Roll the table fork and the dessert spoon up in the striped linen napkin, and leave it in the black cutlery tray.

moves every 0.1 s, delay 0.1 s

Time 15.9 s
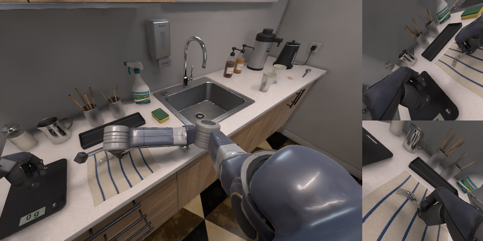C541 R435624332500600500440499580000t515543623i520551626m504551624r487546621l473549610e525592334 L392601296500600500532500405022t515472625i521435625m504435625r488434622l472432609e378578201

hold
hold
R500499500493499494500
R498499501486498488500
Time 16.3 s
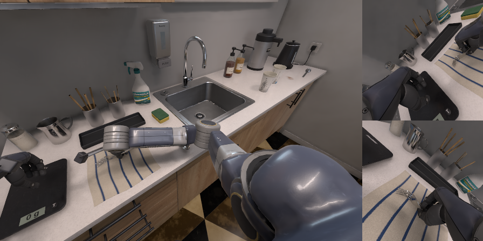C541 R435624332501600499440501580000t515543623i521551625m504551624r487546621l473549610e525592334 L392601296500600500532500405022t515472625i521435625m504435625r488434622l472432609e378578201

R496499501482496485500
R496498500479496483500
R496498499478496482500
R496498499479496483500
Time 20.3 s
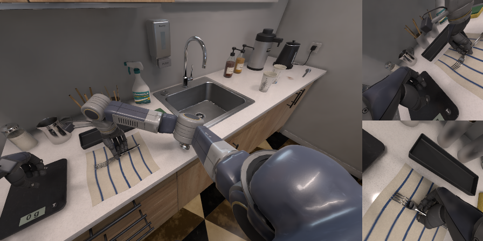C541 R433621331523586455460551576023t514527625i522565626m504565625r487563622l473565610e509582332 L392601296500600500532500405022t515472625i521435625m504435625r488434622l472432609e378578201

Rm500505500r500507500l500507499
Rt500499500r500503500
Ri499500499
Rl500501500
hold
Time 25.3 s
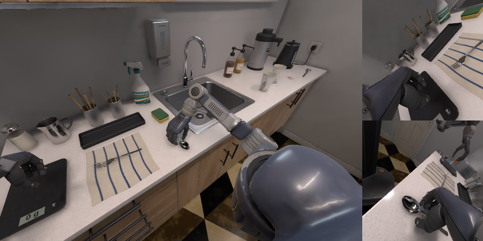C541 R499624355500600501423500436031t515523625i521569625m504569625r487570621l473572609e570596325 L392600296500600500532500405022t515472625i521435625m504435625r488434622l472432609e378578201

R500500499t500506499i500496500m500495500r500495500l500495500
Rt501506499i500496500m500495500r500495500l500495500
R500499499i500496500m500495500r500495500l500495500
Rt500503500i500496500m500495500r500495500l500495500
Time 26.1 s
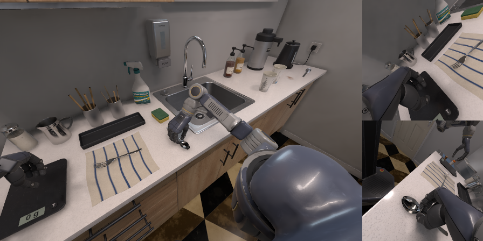C541 R499624354499600501423500436009t515534624i521559625m504556625r487557622l472558609e570596325 L392600296500600500532500405022t515472625i521435625m504435625r488434622l472432609e378578201

Rt500504500i500495500r500496500l500496500
R501500499t500502500i500495500
Ri500499499r500496500l500497500
Rt500506498i500498498m500499499r500498499
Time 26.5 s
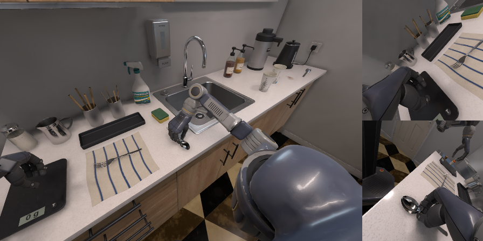C541 R499624354499600501423500436002t515536625i521555626m504551625r487552622l472553609e571596325 L392600296500600500532500405022t515472625i521435625m504435625r488434622l472432609e378578201

R500500499t501511496i500496498m500498498r501498499
Rt501512495i500495498m500498498r501498499
R500500499t501509497m500498499l500499500
Ri500496499r500499500
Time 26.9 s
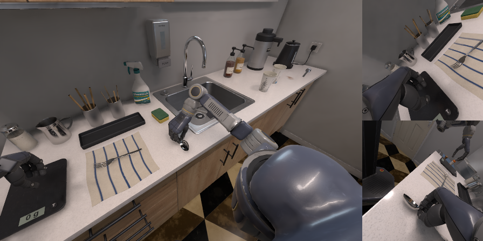C541 R499624354499600501423500436000t516542622i521553624m504549624r488550621l472551609e570596325 L392600296500600500532500405022t515472625i521435625m504435625r488434622l472432609e378578201

Rt500506498
R501500499
Rt500502499i500498499m500499500
Rt500499501i500499500m500500501
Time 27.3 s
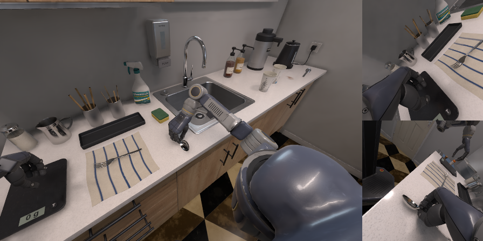C541 R499624354499600501423500436000t516543622i521553625m504549624r488549621l472550609e570596325 L392600296500600500532500405022t515472625i521435625m504435625r488434622l472432609e378578201

hold
Rt500501500
Rt500504498i500498499m500499499
R500501499t500505498
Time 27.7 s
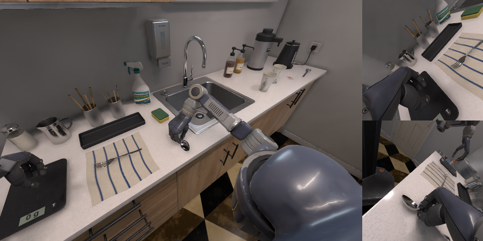C541 R499624355499600501423500436000t516541623i521553625m504549625r488549621l472550609e571596325 L392600296500600500532500405022t515472625i521435625m504435625r488434622l472432609e378578201

Rt500506498i499497499
Rt500504499i499498499
R501493499t500506498i499497499
R500482500t501507497m500498499
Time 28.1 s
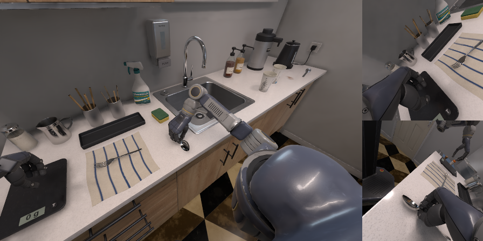C541 R499624354499600500423500436000t515542623i521552624m504549624r488549621l472550609e570596325 L392600296500600500532500405022t515472625i521435625m504435625r488434622l472432609e378578201

R499473499t500503499i500498499m500499500
R498470497t500501500l501499500e502477510
R491473495500506500500e505477508
R480481492500516500500t500504499e502489504
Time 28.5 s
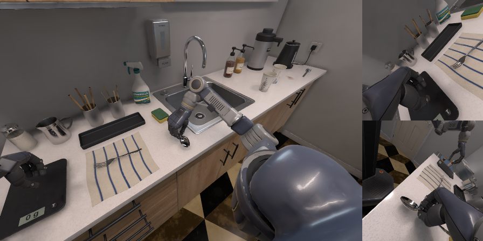C542 R499614354499600501423500436000t515542623i520553624m504549625r488549621l472550609e571591327 L392600296500600500532500405022t515472625i521435625m504435625r488434622l472432609e378578201

R470490488500523500500t501505498i500497499e498501501
R463496485500527500500t501506498i500496499m500498499e494510499
R460499483500529501500t501507497
R459499483500530501500t501507497i500495498r500499500
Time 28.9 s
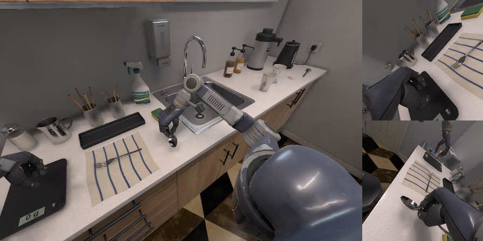C541 R486609350500600501407501464000t516542623i521553625m504549625r488549621l473549609e570589328 L392600296500600500532500405022t515472625i521435625m504435625r488434622l472432609e378578201

R459499483499530500500t501508497m500498499
R459499483499530500500
R459498484500530501500i499495498
R459499484500530501500r500499499
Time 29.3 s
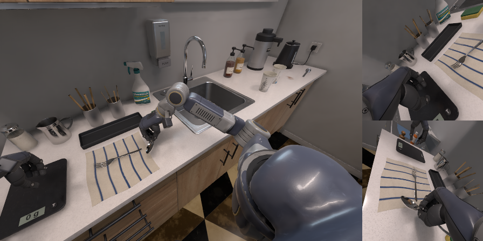C541 R468609343501600500400501509000t516543622i521553625m504548624r488548621l473549609e563590331 L392600296500600500532500405022t515472625i521435625m504435625r488434622l472432609e378578201

R459499483500530501500
R459499483500530500500e449484514
R459499484500530500500
R459498485500531501500
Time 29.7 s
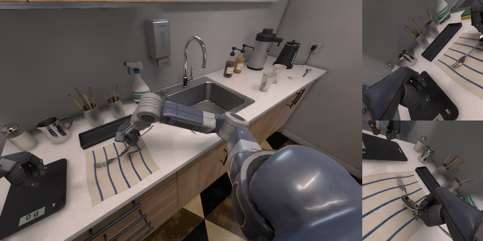C541 R449609335500600500414501551000t516543622i520553625m504548624r488547621l473549609e544585338 L392600296500600500532500405022t515472625i521435625m504435625r488434622l472432609e378578201

R464501485500528501500
R471506488500523500500
R481512492500516500500t500505499i500496499r500501501
R491518495t500501500i500498500m500499500e488505495
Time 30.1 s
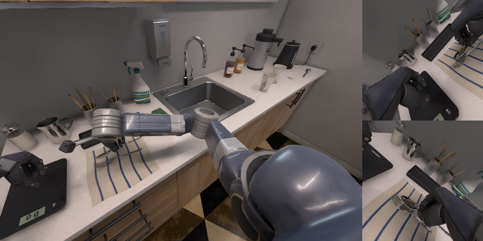C541 R432611329500600500444500583000t516543622i520553625m504548624r488547621l473549609e517581336 L392600296500600500532500405022t515472625i521435625m504435625r488434622l472432609e378578201

R498522498t500500501m501500500e498507497
R501520500t500501500m500499500
R502514500t500502499i500497499
R502507500500501500500t500503499
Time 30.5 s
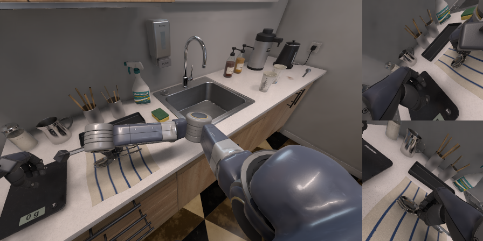C541 R430619329500600500447500585000t515541624i521553625m504548625r488548621l473549609e516584335 L392600296500600500532500405022t515472625i521435625m504435625r488434622l472432609e378578201

R501502499
Ri500497499
hold
hold
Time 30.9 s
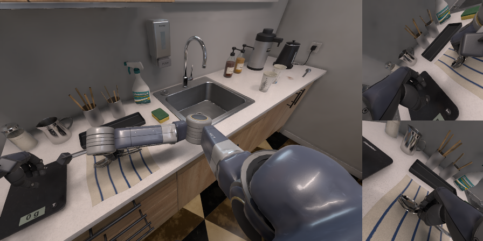C541 R431621328500600500448500585000t515542624i521553625m504548625r488548622l473549609e517585334 L392600296500600500532500405022t515472625i521435625m504435625r488434622l472432609e378578201

R501499500
hold
R502498501
hold
hold
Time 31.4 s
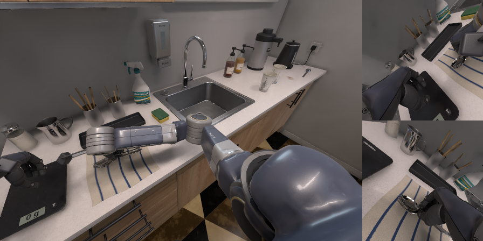C541 R431621329500600500448500585000t515542624i521553625m504548625r488548622l473549609e517585335 L392600296500600500532500405022t515472625i521435625m504435625r488434622l472432609e378578201

hold
Rt500501500i500499500
Rt500499500i500499500m500499500 L501498499
R501498499t500498500i500501500m500502500r500502500l500502500
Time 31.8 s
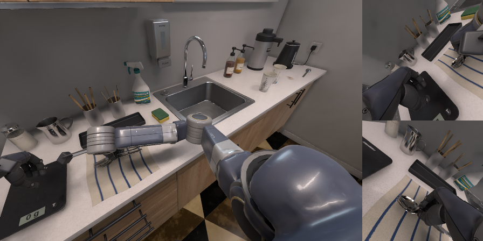C541 R431621329500600500448500585000t515541624i521553626m504548625r488548622l473549609e517585335 L392600296500600500532500405022t515472625i521435625m504435625r488434622l472432609e378578201

Rt500497500i500503500m500503500r500503500l500503500 L501498500
R501498500t500496500i500505500m500505500r500505500l500504500 L502498500
R501496500t500492500i500508500m500511500r500507500l500509500 L502499502
R502487500t500489501i500509500m500511500r500511500l499513500 L505503511
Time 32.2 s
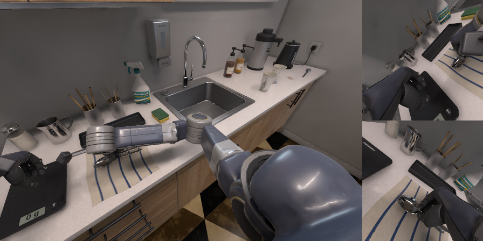C541 R431620329500600500448500585002t515537624i521557625m504552625r488553622l473553609e517585335 L392600296500600500532500405022t515472625i521435625m504435625r488434622l472432609e378578201

R503479502500499500500i500507500m500511500l500509500 L509508522
R506482513500496500500t500496500r500509500l500508500 L513514534
R510490527500493501500l500505500e523494508 L515517542
R515499537500491501500 L516518546
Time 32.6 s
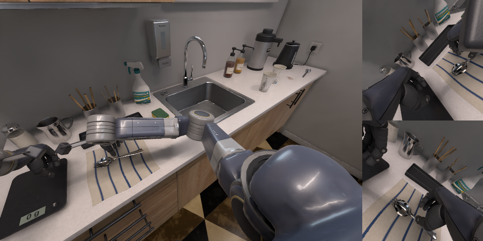C541 R432613333500600500444500583022t515528624i521565625m504564625r488564621l473565609e518582336 L396605308501600500532500405022t515472625i521435625m504435625r488434622l472432609e378579211

R518504543500489500500 L517518546e508499543
R517505543500489500500 L516517543
R515505539500490501500 L514515539
R511504528500492501500 L510512528
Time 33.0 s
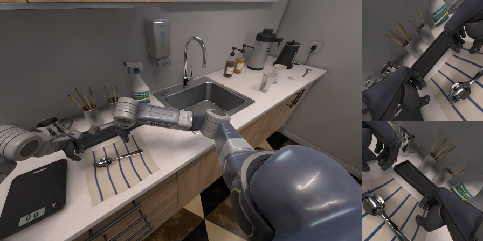C542 R438615351500600500432500573022t515528624i521565625m504565625r488566622l472568609e532583338 L402613328500600500532500405022t515472625i521435625m504435625r488434622l472432609e381579229

R508502518501495500500 L506507517500500501500
R504500508 L503502507
R501499502500499500500 L501500502
hold
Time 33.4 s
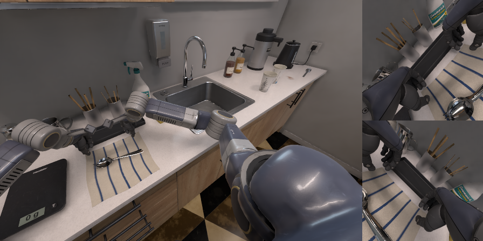C542 R441616359500600500427500568022t515528624i521565625m504565625r488566622l472568609e537584338 L404616335500600499532500405022t515472625i521435625m504435625r488434622l472432609e385580238

hold
hold
L501499499
hold
R501500498
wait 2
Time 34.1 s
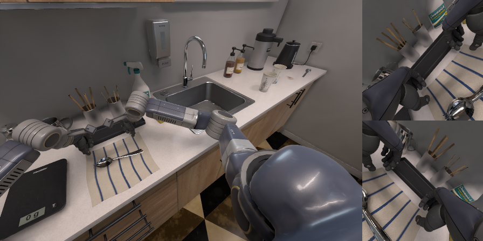C542 R441616359500600500427500568022t515528624i521565625m504565625r488566622l472568609e538584338 L404616335500600500532500405022t515472625i521435625m504435625r488434622l472432609e385580238

R500499499
hold
R500500499 L501501499
R501508500 L501509499
R501517502e502507498 L501517499
R501519502e502507498 L500520500
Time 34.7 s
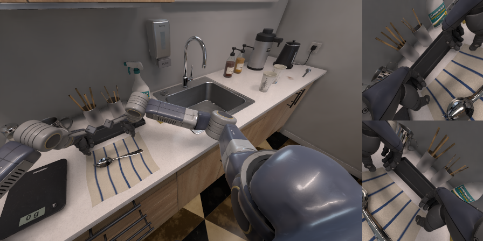C542 R441618359500600500427500568022t515528624i521565625m504565625r488566622l472568609e538585338 L404618335500600500532500405022t515472625i521435625m504435625r488434622l472432609e385581237

R500517500e501507498 L500518499
R500510499 L501509499
L501502499
Ri500501500 Lm500499500
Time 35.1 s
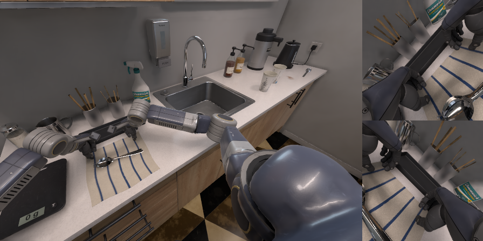C541 R441624360499600500427500568021t515528624i521565625m504565625r488566622l472568609e538587337 L404624335500600500532500405022t515472624i521435625m504435625r488434622l472432609e385584237

hold
Rt500503500i500497500m500497500r500496500l500496500 Lt500496500i500502501m500504500r500504500l500504500
R501502498t500504500m500496500r500495500l500495500 L501503498t500495500i500503500r500505500l500505500
R502502497i500496500r500495500l500495500 L501503497i500504500m500505500r500505500l500505500
R502502497t500504500i500496500m500496500r500495500l500495500 L501504497t501494500i500505500m500505500r500505500l500505500
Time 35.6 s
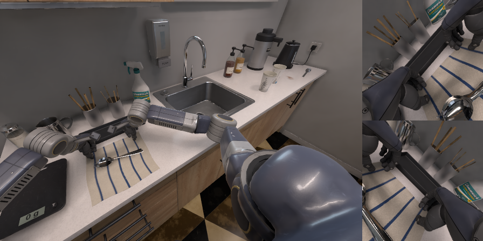C541 R441624360499600500427499568018t515530624i521563625m504562625r488563622l472565609e538587337 L404624335500600500532500405018t514470625i521436625m504438625r488437622l472436609e385584237

R502502497i500496500m500496500r500495500l500495500 L501504497t501495500i500504500m500505500r500505500l500505500
R502502497t500503500i500496500m500496500r500495500l500495500 L501504497t501494500i500505500m500505500r500505500l500505500
R502503497t500503500i500495500m500496500r500495500l500495500 L501504497t501494500i500505500m500505500r500505500l500506500
R502503497t500503500i500495500m500496500r500495500l500495500 L501504497t501493500i500505500m500505500r500505500l500506500
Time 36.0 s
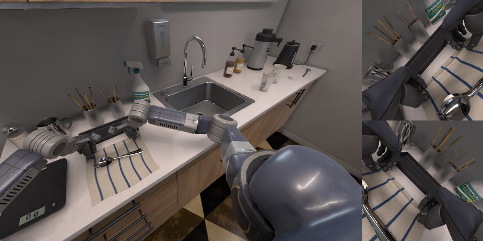C541 R441624359499600500427499568009t515534624i521559625m504558625r488557622l472558609e539588337 L405624335500600500532500405008t514466625i521441625m504444625r488443622l472442609e385584237

R502503497t500503500i500495500m500496500r500495500l500495500 L501504498t501493500i500506500m500505500r500506500l501506500
R502503497t500504500i500495500m500495500r500495500l500495500 L501504498t501492499i500506499m500506499r500506500l501505500
R502503497i500494499m500495500r500495500l501495500 L502504498t501491499i500507499m500505500r500505500
R502503498t500505500i500494499m500495500 L501504498m500502500
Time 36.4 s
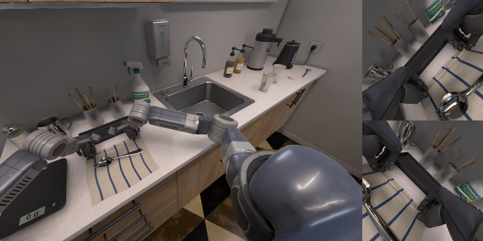C541 R442624358499600500427499568002t515537624i521554626m504553625r488551622l472552609e539588337 L405624334500600500532500405000t513461626i521447626m504449626r487450622l472449610e385584236

Rt500505500i500495499m500495500 Lt502489496i499505498m500503498
Rt500504499i499497499m501498499 Lt503480494i499510497m501508497
Rt501512496i499492497m501496498 Lt503475491i499511495m501509496
Rt501519493i498489496m501494497
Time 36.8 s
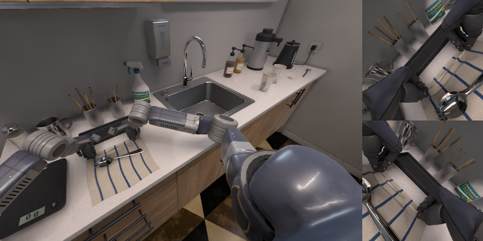C541 R442624358499600500427499568000t515538625i521551626m504550626r488547622l473549609e539588337 L405624334500600500532500405000t514460626i521451625m504449627r488453622l473451609e385585236

Rt502521492i499488495m500493497 Lt503476491i498510496
hold
hold
R505494493i497489496 L503497494
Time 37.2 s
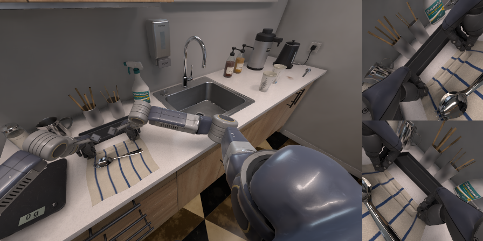C541 R442624358499600500427500568000t516540625i523550626m504547625r488547622l473549609e539588337 L405624334499600500532501405000t514457625i521452625m504449627r488453622l473451609e385585236

R509486487500500499500 L506490489
R512481483 L508484487
R515483479 L510482485500500499500
R516489476e509497500 L511487483i499510496
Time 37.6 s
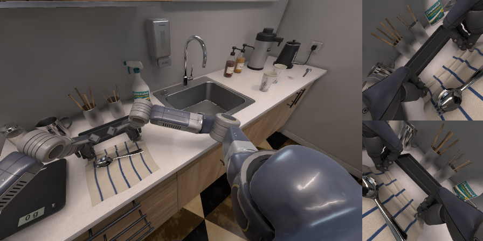C542 R446619353500600500427500568000t515542624i521551626m503547625r488547622l473549609e542587337 L408620330500600500532500405000t512456625i521451625m504451626r488453622l473451609e384584233

R516496475e510499499 L512492481
R516501475 L512496481
R515505477 L512499481t504479492e498501492
R512509482 L510503484t502501500i499498501m500499499r500496500l500497500e499501494
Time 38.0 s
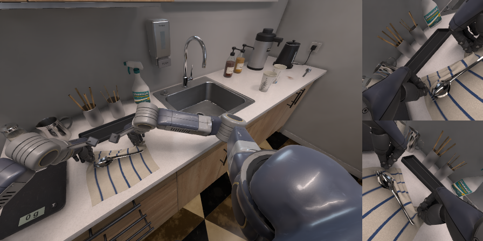C541 R452617342500600500427500568000t515542624i521551626m503547625r488547622l473549609e547587336 L413616322500600500532500405000t513456625i522452625m504451626r488453622l473451609e383583230

R508512486 L508505488e499503494
R505509492 L505504493t502501499i500498500l500497500
R502504497 L502502497
R501501499 Lt502498498
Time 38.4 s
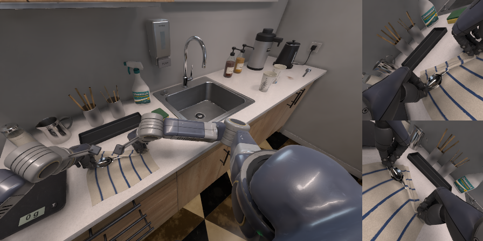C541 R456621337500600500427500568000t515542624i521551626m503547625r488547622l473549609e550591335 L416618317501600500532500405000t513459625i521451625m504449626r488449622l473448609e382585227

L500500499t502497499
Lt502496499m500501500
Lt502495499i501498501
Lt502496499i501497501
hold
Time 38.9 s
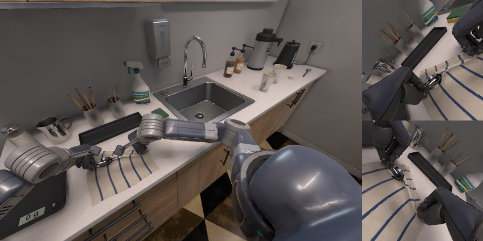C541 R456621336500600500427500568000t515542624i521551626m503547625r488547622l473549609e550591334 L416618317501600500532499405000t512460624i521452625m504450626r488449622l473447609e382585227

Lm500501499
hold
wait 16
Li500499500
hold
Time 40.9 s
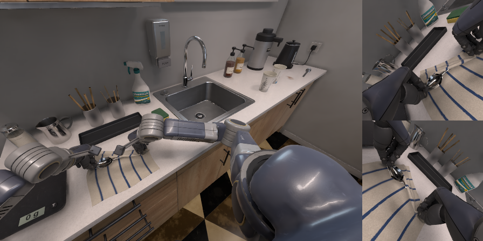C541 R456621336500600500427500568000t515542624i521551626m503547625r488547622l473549609e550591334 L416618317501600500532499405000t513459624i522452625m504449625r488449622l473447609e382585227

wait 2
L500489503500502500500i501495502m500500499
L499481509500505500500t502502500i501490502m500495500r500495500l499495500
L495487524501514500500t502510500i501486502m500486502r500487501l500492500
L492499536501522501500t501515500i500483500m500489500r500489500l500487500
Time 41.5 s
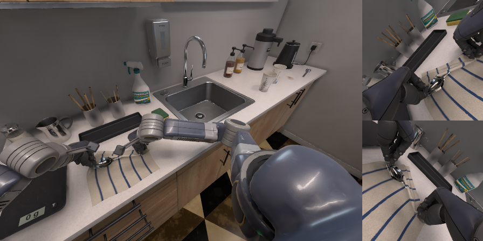C541 R456621336500600500427500568000t515542624i521551626m503547625r488547622l473549609e550591334 L415613320500600499526499403000t514460624i522448626m504446625r488446622l472445609e382582231

L493507532501520501500m500490500r500493499l500491500
L496512522501513500500i499492499m500495499r500494499l500492500e505502511
L499515510501506500500i499497499e503503505
L500517502501502500500t501500500
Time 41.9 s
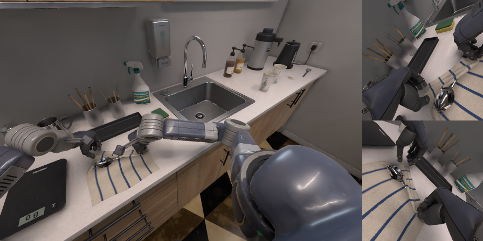C542 R456621336500600500427500568000t515542624i521551626m503547625r488547622l473549609e550591334 L413616332500600500502500400024t514473624i522433626m504435625r487436621l472433609e384582235

L500517499
L500515499500500500500
R500500499 L500509499
L501504499
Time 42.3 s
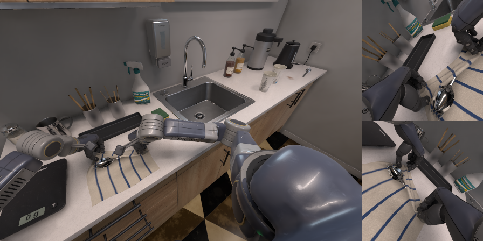C541 R456621336500600500427500568000t515542624i521551626m503547625r488547622l473549609e550591334 L412624333500600500500500400025t515473624i521433626m504434625r487433622l472431609e385586234

hold
hold
hold
Lt500495500i500505500m500505500r500505500l500505500
L500503497
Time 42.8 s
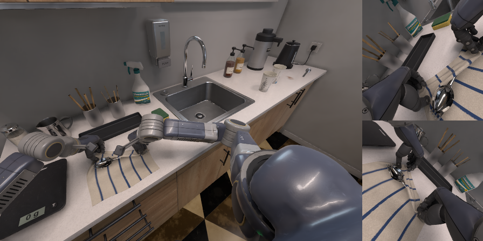C541 R456622336500600500427500568000t515542624i521551626m503547625r488547622l473549609e550591334 L412624333500600501500501400024t515473624i521434625m504434625r487433622l472431609e385586234

L500504496i500505500m500505500r500505500l500505500
Lt500495500i500505500m500505500r500505500l500506500
L501504496i500505500m500505500r500505500l500506500
Lt500495500i500506500m500505500r500505500l500506500
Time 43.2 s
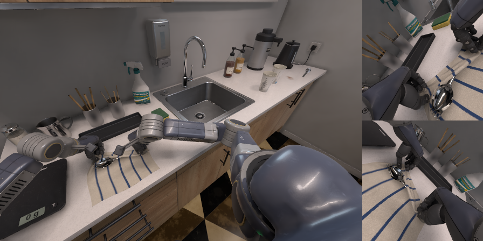C541 R456621336500600500427500568000t515542624i521551626m503547625r488547622l473549609e550591335 L412624333500600501500501400013t515469625i521440626m504441625r487440622l472439610e385586234

L500504496t500495500i500506500m500505500r500505500l500506500
L500504496t500494500i500506500m500505500r500505500l500506500
L500504496t500494500i500506500m500505500r500505500l500506500
L500504496t500494500i500506499m500505500r500505500l501506500
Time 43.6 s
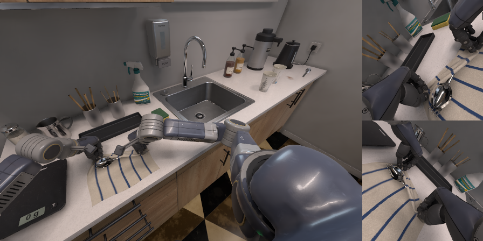C541 R456622336500600500427500568000t515542624i521551626m503547625r488547622l473549609e550591335 L412624332500600501500501400002t515464625i521447626m504447625r487446622l472447610e384586233

Lt500493500i500506499m500505500r500505500
Lt500492499m500505499r500505500
Lt500492499
Lt500491497i500503499
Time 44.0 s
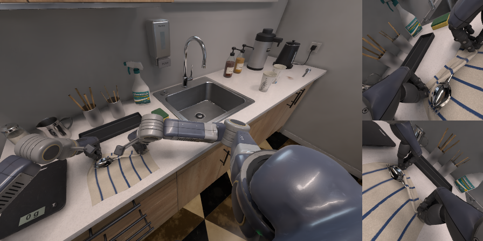C541 R456621336500600500427500568000t515542624i521551626m503547625r488547622l473549609e550591335 L412624331500600501500501400000t515461626i521452625m504451626r487452622l473451610e384586233

Lt501484495i499506498m501505498
L500499499500500500500t502478492i499509496m501507497
L500496499t502478492i498509496
L500492499
L500487497t502479492m501507496
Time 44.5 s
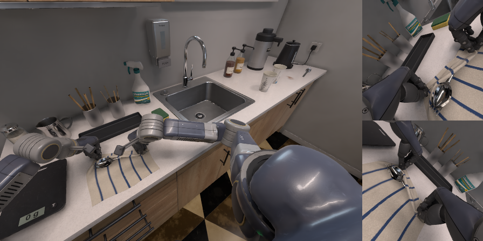C542 R456622336500600500427500568000t515542624i521551626m503547625r488547622l473549609e550591334 L412623331500600500500500400000t514459626i521452625m504451626r487453622l473452610e385586232

L500483496500499500500
L500485493500495500500
L502489490500490500500
L503493485499486500500
